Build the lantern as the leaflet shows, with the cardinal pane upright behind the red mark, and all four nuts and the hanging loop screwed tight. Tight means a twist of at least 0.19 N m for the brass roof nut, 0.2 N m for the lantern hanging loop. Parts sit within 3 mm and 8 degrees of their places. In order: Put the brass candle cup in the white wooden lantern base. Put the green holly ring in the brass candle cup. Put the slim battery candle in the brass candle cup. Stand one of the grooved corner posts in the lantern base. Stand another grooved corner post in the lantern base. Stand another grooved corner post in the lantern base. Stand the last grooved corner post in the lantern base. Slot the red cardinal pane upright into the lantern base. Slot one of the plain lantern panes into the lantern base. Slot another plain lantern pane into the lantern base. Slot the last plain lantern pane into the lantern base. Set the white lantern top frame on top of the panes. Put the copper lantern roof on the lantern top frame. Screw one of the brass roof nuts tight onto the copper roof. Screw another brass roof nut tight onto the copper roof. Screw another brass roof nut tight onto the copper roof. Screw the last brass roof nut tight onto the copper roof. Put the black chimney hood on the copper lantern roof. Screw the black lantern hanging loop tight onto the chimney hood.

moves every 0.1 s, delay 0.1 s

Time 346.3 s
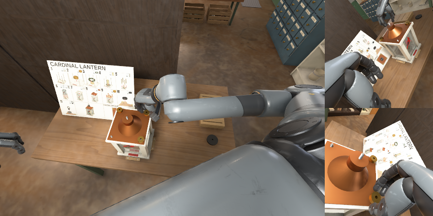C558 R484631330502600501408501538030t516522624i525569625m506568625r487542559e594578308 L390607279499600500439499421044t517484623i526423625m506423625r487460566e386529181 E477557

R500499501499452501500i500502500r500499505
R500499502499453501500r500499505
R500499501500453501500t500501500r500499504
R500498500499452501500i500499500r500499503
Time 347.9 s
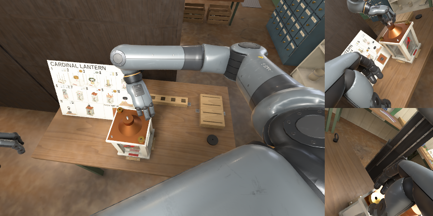C558 R484630331500600499537499407030t517524624i526570625m506570625r487540567e554571331 L390607278499600500439499421044t517484623i526423625m506423625r487460566e386529181 E477557

R500501500t500506500i500495500m500495500
R500505500501500501500
R501506500i500495500m500495500
R501504500500501500500t500505500i499495500m500495500
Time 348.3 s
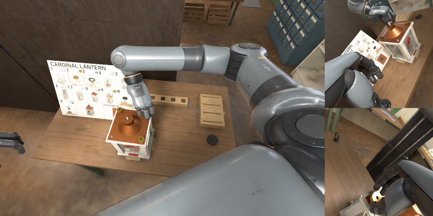C558 R484632331499600500537500407021t517528624i525566625m506565625r487540567e555571331 L390607278499600500439499421044t517484623i526423625m506423625r487460566e386529181 E477557

R501502500500502500500t500500499i499495500m500495500
R500502500500503500500t500499500i499494500m500500499
R500501500500507500500i499494500
R500500500500513500500t500504499i500499499m500497499
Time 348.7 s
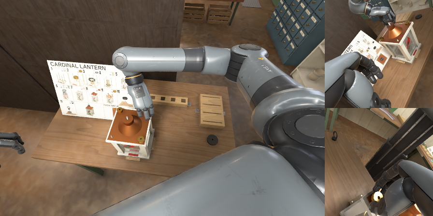C558 R484633331500600500529500404019t517527624i525561625m506565624r487540567e556572331 L390607279499600500439499421044t517484623i526423625m506423625r487460566e386529181 E477557

R500500500500525500500t501510498i500496498m500494499r500500498e518498498
R499501500500541500500t501515496i500494497m500491498r500500497
R499501500500552501500t501515496i499493498
R500501500500556501500t501515495i499492497m500490496r500500497
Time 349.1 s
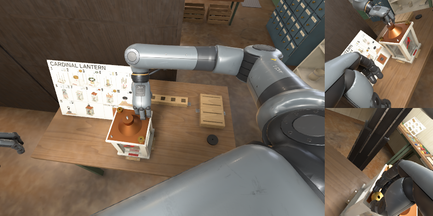C558 R484632331500600501476501403016t517530623i525561624m506563625r487540564e568571328 L390607278499600500439499421044t517484623i526423625m506423625r487460566e386529181 E477557

R499501500500556500500r500500497e546494482
R499501501500556500500t501514496 L499501500
R499501502500555501500r500500497
R500501502500552501500
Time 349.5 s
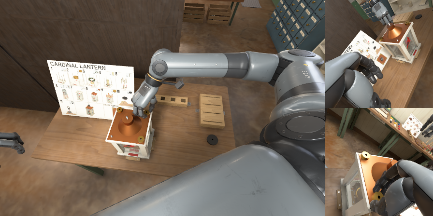C558 R484633331501600501412501452015t517530623i525561624m506563624r487540561e586568320 L390607279499600500439500421044t517484623i526423625m506423625r487460566e386529181 E477557

R500501502500550501500e526512475
R500501502501549500500r500501498
R500501502501549500500
R500501502501552500500e500544473
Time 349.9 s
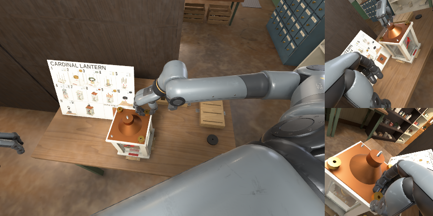C558 R484633330502600500403502524015t517530623i525560624m506563624r487541558e594576310 L390607278499600500439500421044t517484623i526423625m506423625r487460566e386529181 E477557

R500501503501555500500i499493498r500501498
R500501503501557500500
R501502503501557500500
R501501503501549499500e460539490
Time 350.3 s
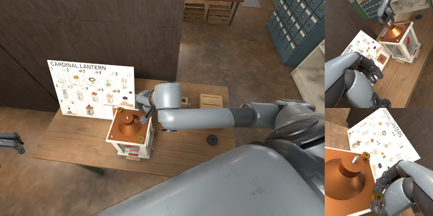C558 R484633331500600499452501588015t517530623i525560624m506563624r487542557e585599300 L390607279499600500439500421044t517484623i526423625m506423625r487460566e386529181 E477557

R501501502501539499500
R502501502501524499500
R502501501500509499500
L502499501
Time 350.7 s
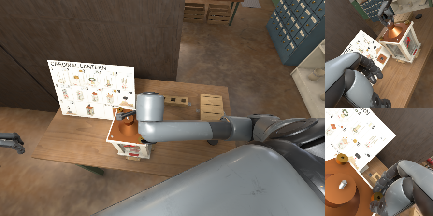C558 R484633331501600500488500599015t517529623i525560624m506562624r487542557e574607298 L390607278499600500439500421044t517484623i526423625m506423625r487460566e387529181 E477557

hold
Rt501514496i500495499m500493497r500501500
R502500501500498499500t500506499i500498500m500497499
R503499501500495499500t500499500i500501500m500501500r500499500
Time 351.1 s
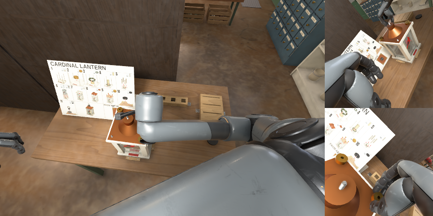C558 R484633331501600500487500599016t517529624i525560625m506563624r486543556e574607298 L390607279499600500439500421044t517484623i526423625m506423625r487460566e386529181 E477557

R503497501500483500500m500501500r500499500
R502494500500468500500t499498500i500502500m500502500e532476508
R502494500500457500500t499498500i500502500m500503500e539464511
R502495500500449500500t499497500i500505500m500505500r500500501
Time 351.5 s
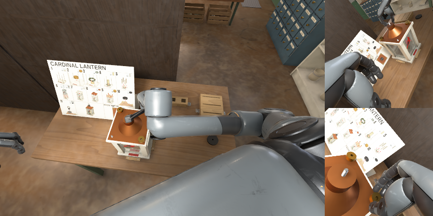C558 R484632331502600500449501586021t517526624i525563625m506565624r487542557e585597301 L390607279499600500439500421044t517484623i526423625m506423625r487460566e386529181 E477557

R501497499500446501500t500496500i501507500m500505500r500499505
R499498498499446501500t500498500i501507499m500504500r500500506 L499500499
R499498499499447501500i500504500r500500506
R500498501499449501500i500501500r500499505
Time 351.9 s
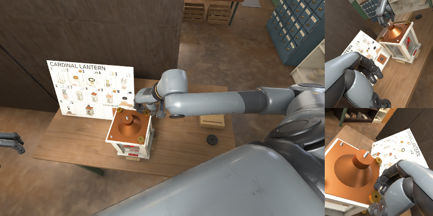C558 R484631331503600501403502523030t517523624i526571624m506570624r487541562e594577309 L390607278499600500439499421044t517484623i526423625m506423625r487460566e386529181 E477557

R500499501500450501500r500499504
R500499501500450501500
R500498500499448501500e471500522
R499497499498446501500r500500501
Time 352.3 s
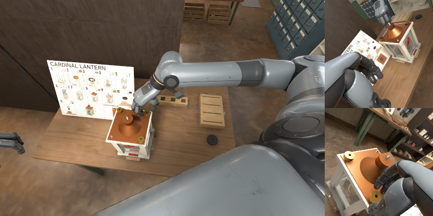C558 R484631331502600502413502451030t517523624i526570625m506570625r487540566e586570319 L390607278499600500439499421044t517484623i526423625m506423625r487460566e386529181 E477557

R499498499499445501500
R499498500499446500500
R499499500499446500500
R499499500500445500500
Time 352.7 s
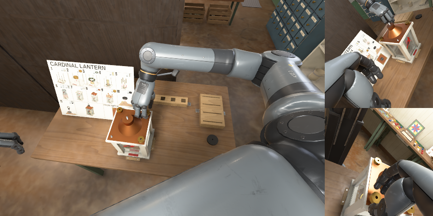C558 R484630331500600501474501403030t517523624i526570625m506570625r487540567e569573327 L390607278499600500439499421044t517484623i526423625m506423625r487460566e386529181 E477557

R500499499500450500500 L500500500
R499499499500458500500e468493509
R500499500500471500500e478488508 L501500500
R500499500500487500500
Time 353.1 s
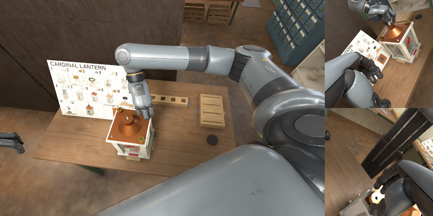C558 R484630331499600500536501407030t517523624i526570625m506570625r487540567e556570331 L390607279499600500439499421044t517484623i526423625m506423625r487460566e386529181 E477557

hold
hold
hold
R500504500t500506500i500495500m500495500
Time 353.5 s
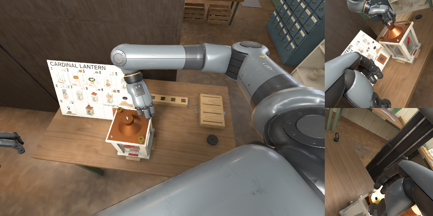C558 R484630331499600500537501407030t517523624i526570625m506570625r487540567e555570331 L390607278499600500439499421044t517484623i526423625m506423625r487460566e386529181 E477557

R500507499499500499500
R500506499t500506500i500495500m500495500
R500503500500501500500i500495500m500495500
R500502500500502500500t500500499i500495500m500495500
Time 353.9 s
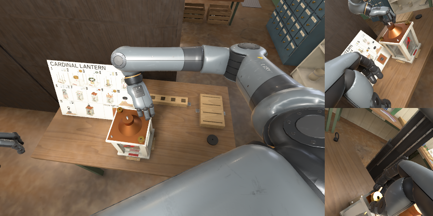C558 R484632331500600500536500407020t517528624i525565625m506565625r487540567e554571331 L390607278499600500439499421044t517484623i526423625m506423625r487460566e386529181 E477557

R501500499500504500500i500495500m500499500
R500500499500511500500t500502500i500499500m500499500
R500500500500520500500t501510498i500498499m500497498r500500499
R500500500500535500500t501515496i500496498m500494497r500500497
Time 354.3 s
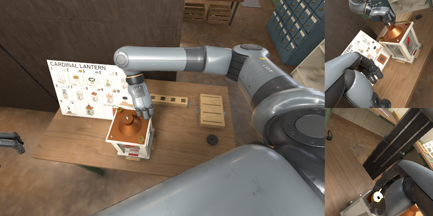C558 R484633331500600500520500402018t517528624i525562625m506563625r487540567e558572330 L390607279499600500439499421044t517484623i526423625m506423625r487460566e386529181 E477557

R500501500500548500500t501513496e539500490
R501501499500554501500t501511497m500494498r500500497
R501500499500556501500t501512497i500494499m500493498r500500497
R500501500500556500500t501514496i499494498m500492497r500500497
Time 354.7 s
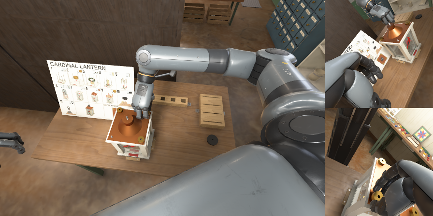C558 R484633331500600500437500422016t517531623i525562625m506564625r487540562e576572324 L390607279499600500439499421044t517484623i526423625m506423625r487460566e386529181 E477557

R500501500500556500500t502515496i499493498m500491497r500500497e542488480
R500501501501553500500r500500497e537491479
R500501501501550501500e529507475
R500501501500549501500r500501497
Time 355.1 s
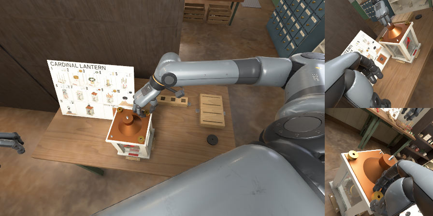C558 R484633331501600500401501490016t517531623i525562624m506563625r487540559e591570315 L390607279499600500439500421044t517484623i526423625m506423625r487460566e386529181 E477557

R500502501500549501500e514529473
R500502501501550500500
R500502501501553499500r500501499
R500502502501556499500
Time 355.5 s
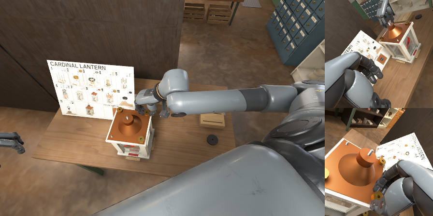C558 R484633330501600499415501553016t517531623i525562624m506563625r487541557e593586304 L390607279499600500439499421044t517484623i526423625m506423625r487460566e386529181 E477557

R500502503501557499500
R501502503501553499500
R501502502501544499500
R501502502501530499500
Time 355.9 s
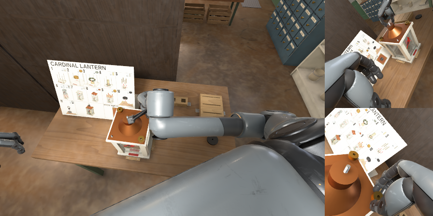C558 R484633331500600500475500597016t517530623i525562624m506563625r487542557e578605297 L390607279499600500439500421044t517484623i526423625m506423625r487460566e386529181 E477557

R501502501500514499500
R502502501500504498500
hold
hold
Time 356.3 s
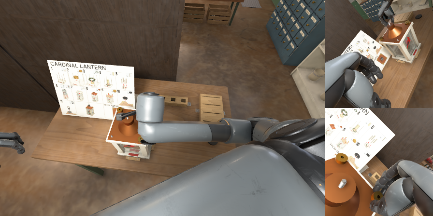C558 R484633331500600500488500599016t517530624i525561624m506563625r487542557e574608296 L390607279499600500439499421044t517484623i526423625m506423625r487460566e386529181 E477557

R502501501500498499500t500509498i500497499m500496498
R502500501500493499500t500501500i500499500m500499500e508493505
R502497501500480499500t500499500i500501500m500501500
R502494501500466499500t500499500i500501500m500502500
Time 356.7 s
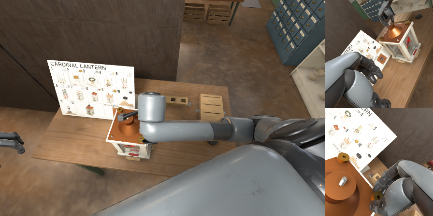C558 R484632331501600500468500595019t518528624i525563625m506563625r487542557e578604298 L390607279499600500439500421044t517484623i526423625m506423625r487460566e387529181 E477557

R502494501500455500500t499499500i500502500m500503500
R502496500500449500500t500499500i500503500m500503500
R501498499500446500500t499495499i501506500m500506500r500499503e531449518
R500499500500446500500t500496500i501507500r500499505 L499500500
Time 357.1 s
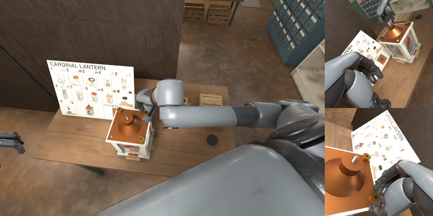C558 R484631330501600500412501547026t517525624i525567625m506568625r487541558e592587303 L390607279499600500439499421044t517484623i526423625m506423625r487460566e386529181 E477557

R500499501500448501500i500504500m500503500r500500506
R500500501500450501500r500499506
R501499502500450500500r500499505e486475525
R501499501500449500500
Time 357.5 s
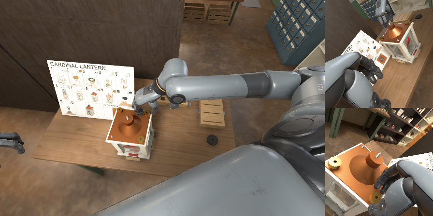C558 R484631331501600501401501484031t517523624i526570625m506570625r487540565e592571314 L390607278499600500439499421044t517484623i526423625m506423625r487460566e386529181 E477557

R500498500499447501500r500500502
R500498500499446500500
R499498500499445500500
R499499500499445500500
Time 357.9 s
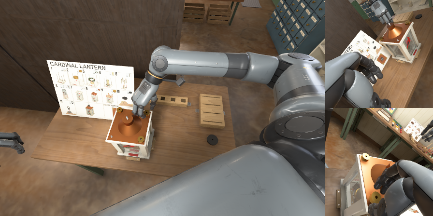C558 R484630331500600501442500419031t517523624i526570625m506570625r487540566e577572323 L390607278499600500439499421044t517484623i526423625m506423625r487460566e386529181 E477557

R500499500500445500500
R500500499500445499500
R500499500500451499500
R500499500500459499500e468487511
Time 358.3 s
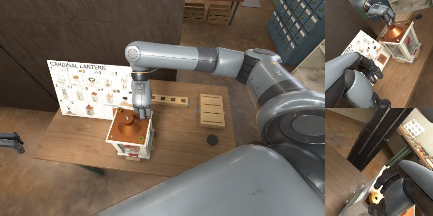C558 R484630331499600499522500402031t517523624i526570625m506570625r487540566e560573329 L390607278499600500439499421044t517484623i526423625m506423625r487460566e386529181 E477557

R500500500500474499500e480483509
R500499501500489499500
hold
R501500500
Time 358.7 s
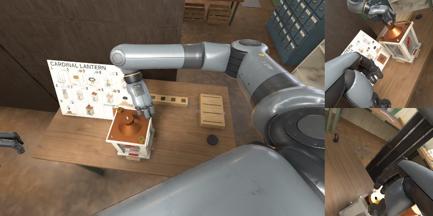C558 R484630331500600499537499407031t517523624i526570625m506570625r487540566e554569332 L390607278499600500439499421044t517484623i526423625m506423625r487460566e386529181 E477557

Rt500503500i500499500m500499500 L501500500
R500503499501500501500t500506500i500495500m500495500
R500506499t500506500
R501507499t500506500i500495500m500495500
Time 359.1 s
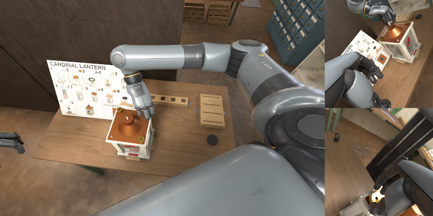C558 R484631331499600500537500407023t517527624i525567625m506566625r487540566e554569331 L390607278499600500439499421044t517484623i526423625m506423625r487460566e386529181 E477557

R501505500500501500500t500501500i499495500m500495500
R500502500500502500500i500495500m500495500
R500500499500503500500i499495500m500499500
R500500499500509500500t500503499i500499499m500499499
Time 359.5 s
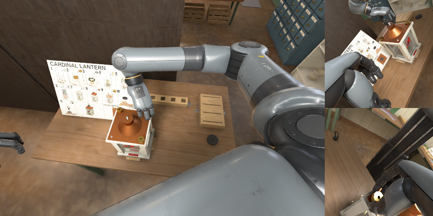C558 R484633331499600500535500406019t517527624i525562625m506563625r487540566e555570331 L390607278499600500439499421044t517484623i526423625m506423625r487460566e386529181 E477557

R500500500500516500500t500510497i500497499m500496498r500500499
R500501500500530500500t501515496i500496498m500494497r500500497
R500501500500545501500m500494498e536499492
R501500499500554501500i500495499r500500497
